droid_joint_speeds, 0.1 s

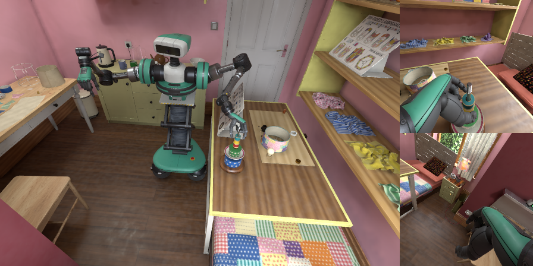R joints 33 77 23 108 91 -100 16, 416 -411 1156, 0 17 -99, 100 10 1, 39, tips 15 10 125, 15 83 126, 6 44 74, -10 40 66, -21 39 59. L joints -18 125 17 110 61 -68 152, 573 434 1017, 59 -1 -81, -2 -100 -1, 33, tips 15 -14 124, 15 -79 126, 6 -44 74, -10 -41 64, -21 -39 59. Torso joints 220. Base. Camera 1386 252 1705, -77 -3 -64, -7 100 3

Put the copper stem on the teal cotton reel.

[0.00, -0.01, 0.03, 0.02, 0.00, -0.02, 0.01, 0.60, 0.000, 0.000, 0.000, 0.000, 0.000, 0.000, 0.000, 0.000, 0.000, 0.000, 0.000, 0.000, 0.000, 0.000, 0.000, 0.68, -0.39, -0.37, 0.48, -0.13, -0.30, -0.10, 0.66, -0.001, -0.012, 0.000, 0.000, 0.000, 0.000, 0.000, 0.000, 0.000, 0.000, 0.011, 0.007, 0.000, 0.000, 0.000, 0.000, 0.000, 0.000, 0.00]
